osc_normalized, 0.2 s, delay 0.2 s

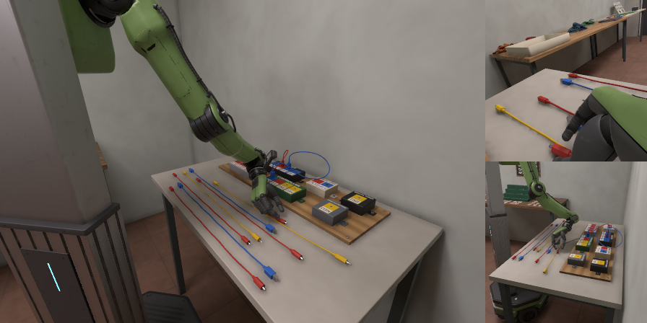R 152 -529 833, -24 -65 -72, -94 34 0, 13, tips 15 27 124, 15 66 125, 7 44 74, -10 40 66. Base. Camera -501 -531 1258, 92 17 -36, 17 -99 -2

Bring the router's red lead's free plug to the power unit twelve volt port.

[-0.002, -0.001, -0.042, 0.014, 0.003, 0.000, 0.72, 0.000, 0.000, 0.000, 0.000, 0.000, 0.000, 0.000, 0.000, 0.000, 0.000, 0.000, 0.000, 0.000, 0.000, 0.000]
